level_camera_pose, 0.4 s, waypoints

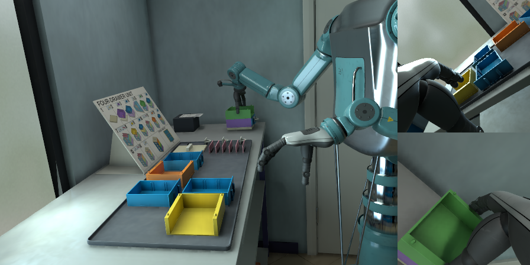R 181 289 1598, 0 100 -2, 28 2 96, 96, tips 17 -14 122, 21 113 120, 4 112 123. L 180 301 746, -42 91 1, 91 42 -2, 96, tips 15 12 123, 21 -106 124, 4 -106 125. Base. Camera 1184, -2 23 97, 100 9 0
R545572650500600498528502596096t500500500i500500500m500500500 L545575436458591501591542498096t500500500i500500500m500500500 B500500500

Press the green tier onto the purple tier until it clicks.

R545572649500600498528502596096t498540502i499466507m500480502
